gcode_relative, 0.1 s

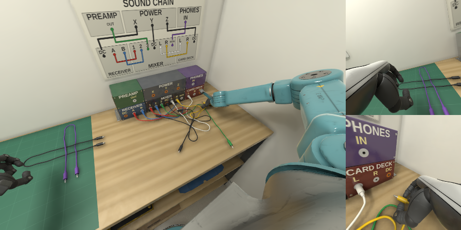R 546 -537 -3, 49 15 -86, 28 -96 -1, 11, tips 19 29 105, 17 65 108, 6 43 74. L 524 243 119, 38 -28 -88, -90 -32 -29, 12, tips 17 -28 107, 17 -66 108, 6 -44 74. Base. Head -33 45. Camera 149 -43 510, 59 -39 -71, -55 -84 0

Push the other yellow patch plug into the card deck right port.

T1 G91 G1 X0.0 Y0.0 Z0.0 A0.0 B0.0 C0.0 S9.6
T1 M100 (index) 1.0 -0.5 0.1
T2 G91 G1 X0.0 Y0.0 Z0.0 A0.0 B0.0 C0.0 S11.7
